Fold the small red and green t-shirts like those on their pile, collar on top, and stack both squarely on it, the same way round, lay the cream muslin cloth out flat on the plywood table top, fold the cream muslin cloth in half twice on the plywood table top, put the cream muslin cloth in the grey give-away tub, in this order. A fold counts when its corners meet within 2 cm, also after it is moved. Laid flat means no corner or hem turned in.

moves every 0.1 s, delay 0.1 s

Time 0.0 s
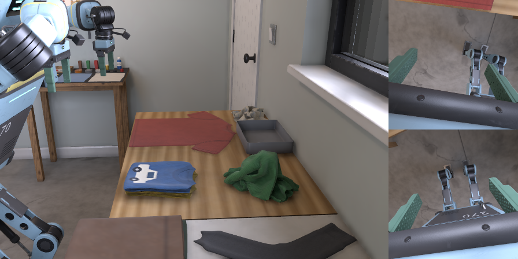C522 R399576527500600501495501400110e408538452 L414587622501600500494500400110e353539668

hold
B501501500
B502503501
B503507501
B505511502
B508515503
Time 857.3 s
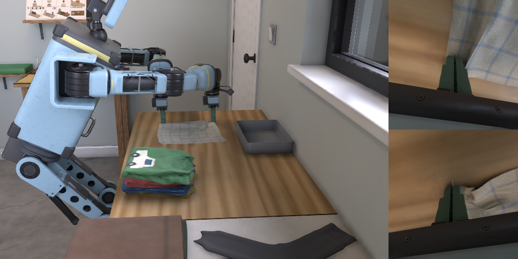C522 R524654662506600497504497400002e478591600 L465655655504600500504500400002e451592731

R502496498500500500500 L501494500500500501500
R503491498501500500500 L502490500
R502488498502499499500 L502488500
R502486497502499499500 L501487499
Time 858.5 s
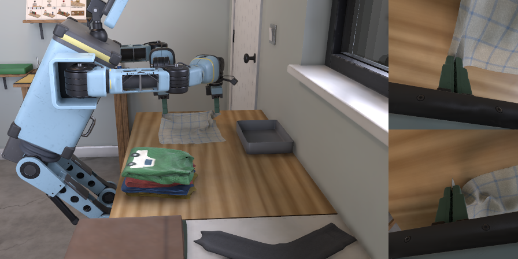C522 R528638655508599507505507400002e484584585 L468638650504600505505504400002e455582725

R504489490 L503489491501501500500
R503490490502500500500 L502491491501501500500
R503492491502500500500 L502492491502500500500
R503493491502500500500 L502493491
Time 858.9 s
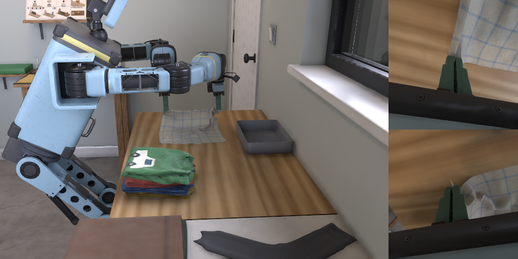C522 R529634651508599510505510401002e485583579 L469635647505600506504506400002e457580720

R502494492502500500500 L502494492501500500500
R501497495 L501497495
hold
hold
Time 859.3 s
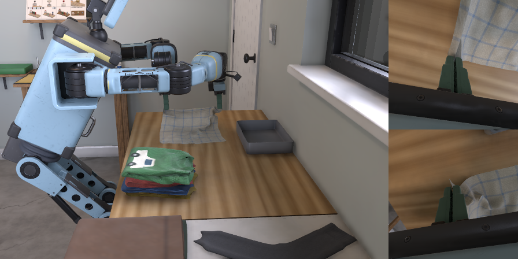C522 R529633649508599512505512401002e486582576 L470633644505600507504507400002e458579717

hold
L500500500
hold
B499498500
B496492500
B493484500
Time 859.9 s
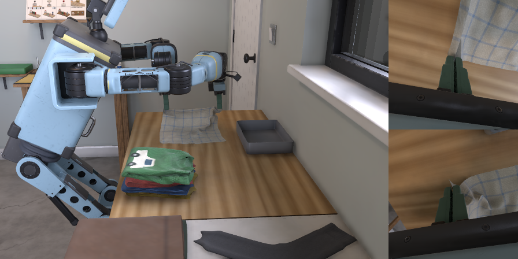C522 R529633649508599512505512401002e485582575 L470633644505600507504507400002e458579716

R500499498 B490477500
B488472500
B487469500
B487469500
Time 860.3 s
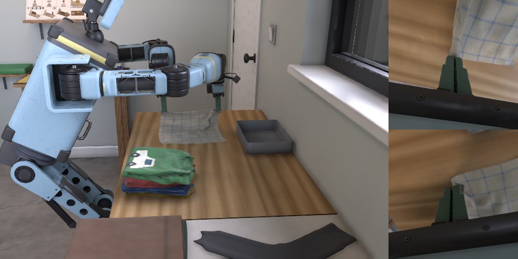C522 R527633638508599512505512401002e483582563 L467633633505600507504507400002e455579703

B488473500
B490478500
L500500502 B493485500
hold
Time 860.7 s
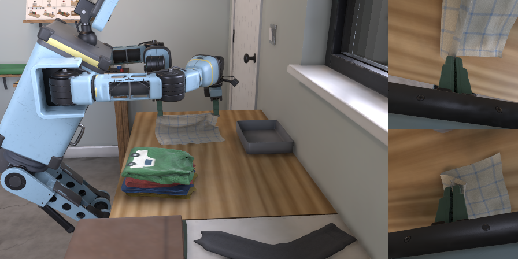C522 R524633625508599512505512401002e480582552 L464633621505600507504507400002e453579693

hold
hold
hold
hold
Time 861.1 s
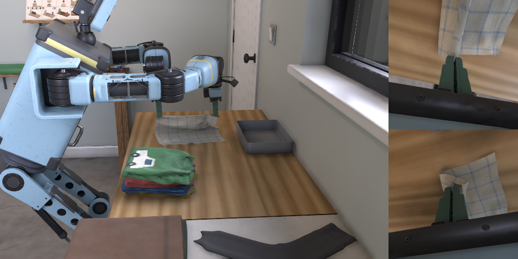C522 R524633626508599512505512401002e480582553 L465633621505600507504507400002e453579693

hold
hold
hold
hold
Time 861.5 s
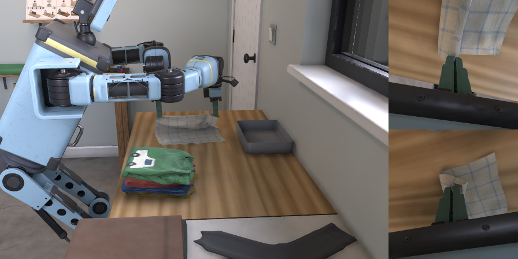C522 R524633625508599512505512401002e480582552 L464633620505600507504507400002e453579693

hold
hold
hold
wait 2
R501501497 L501501497
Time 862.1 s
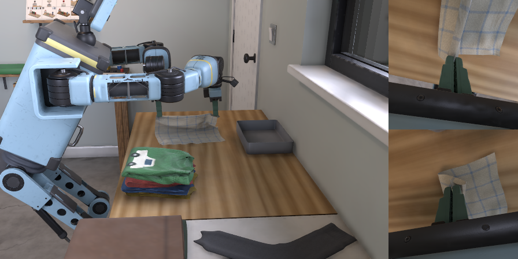C522 R524633625508599512505512401002e480582552 L464633620505600507504507400002e453579693

R502502495501499500500 L502502494501499500500
R503503493502499500500 L502503492
R503504493502499500500 L503503491502499500500
R502504493502499500500 L503504491502499500500
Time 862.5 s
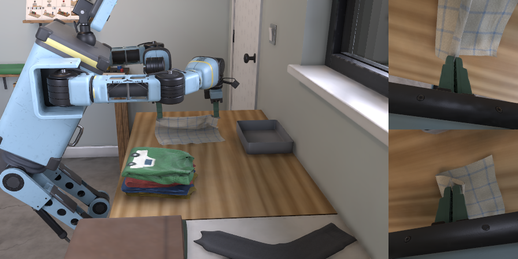C522 R525634622508599514506514401002e481583549 L465634617505600509505509401002e454579689

R502504492502499500500 L503504490502499500500
R503505491502499500500 L503505490502498500500
R503506492502498500500 L503506490
R503506492502498500500 L502506490501498500500
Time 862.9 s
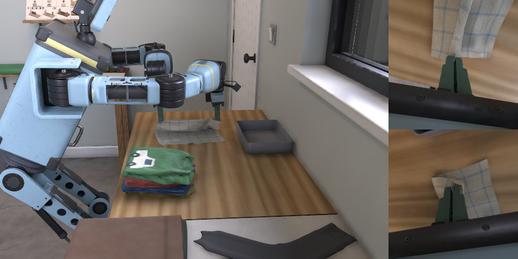C522 R526636619507598517508516402002e481585544 L467637613504599512507511401002e456580683

R502507492503498500500 L502506490502498500500
R502507492 L503507489502499501500
R503508492502499501500 L503508489502499501500
R502509493502499501500 L502509490502499500500
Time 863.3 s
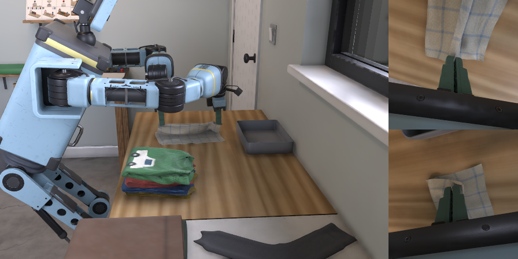C522 R527639615506598520510520403002e481587540 L468640608503599515510514401002e457581677

R502510492502499500500 L502509491502498500500
R502509493502499500500 L503509491502498500500
R502509494502499500500 L502510491502499500500
R501509495502499500500 L502510492502499500500
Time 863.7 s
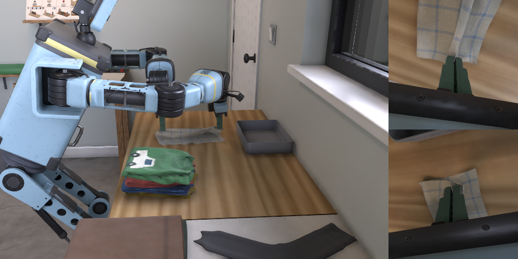C522 R528643612506597523512523403002e481590536 L469644604503598518512517402002e458583671

R501509495502498500500 L501510493
R501509495 L501510494501499500500
R501509497501499500500 L501510495501499500500
R500509498 L501509496501499500500
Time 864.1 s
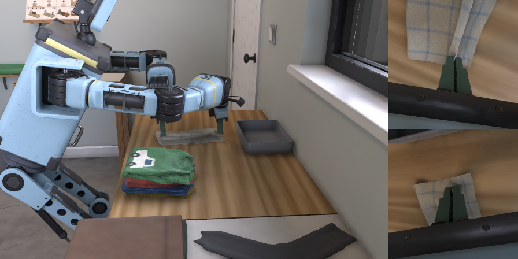C522 R528647611505597525514525404002e480593534 L469648602503598520513519403002e458585667

R500508498501500500500 L501509497501499500500
R500507498 L500508497
R501506498501499500500 L500507498
R500504499 L500505499500499500500
